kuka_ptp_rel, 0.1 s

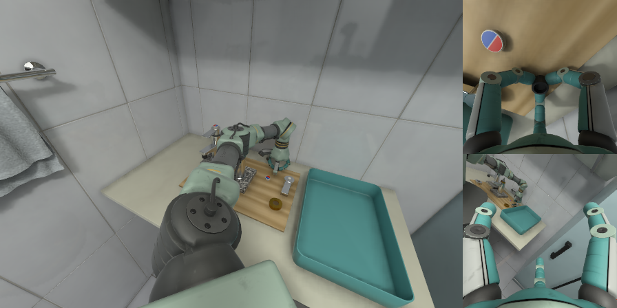R joints 17 52 44 125 -76 98 -139, 301 -285 405, 34 94 -7, 94 -33 7, 142, tips 0 -82 147, 71 41 147, -71 41 147. L joints 66 66 -70 52 -127 99 65, 461 644 8, 0 0 -100, -35 94 0, 19, tips 0 18 132, 15 -8 132, -15 -8 132. Torso joints 414. Base. Head 72 35. Camera 44 93 577, 25 77 -58, 95 -31 0

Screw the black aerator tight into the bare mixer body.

L: PTP_REL {A1 0.80, A2 0.30, A3 -0.23, A4 0.48, A5 -0.41, A6 0.90, A7 -0.17}
L: GRIP(3.5)
L: SET_index({index_x 1.0, index_y -0.2, index_z 0.8})
